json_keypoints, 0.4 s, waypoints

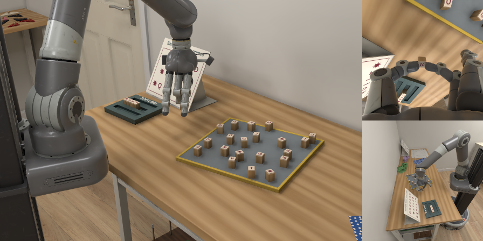R 464 251 86, -6 -10 -99, -54 -84 12, 12, tips 0 -20 158, 30 100 175, 0 15 160, -30 98 175. Base. Camera 45 -1201 748, 24 87 -44, 95 -30 -5
{"arm": {"points": [471.1, 263.1, 205.1, 472.6, 264.2, 84.0, 455.5, 237.4, 87.8], "thumb": [0.0, -19.9, 157.8], "index": [30.3, 99.6, 174.8], "middle": [0.0, 15.3, 159.9], "ring": [-30.3, 97.8, 175.4]}, "base": [0.0, 0.0, 0.000]}

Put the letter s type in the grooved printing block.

{"arm": {"points": [382.7, 381.8, 198.9, 375.1, 377.2, 78.8, 358.0, 367.3, 82.0], "thumb": [0.0, -14.9, 154.8], "index": [30.3, 99.3, 174.9], "middle": [0.0, 7.4, 155.9], "ring": [-30.3, 97.4, 175.6]}, "base": [0.1, 0.0, 0.000]}
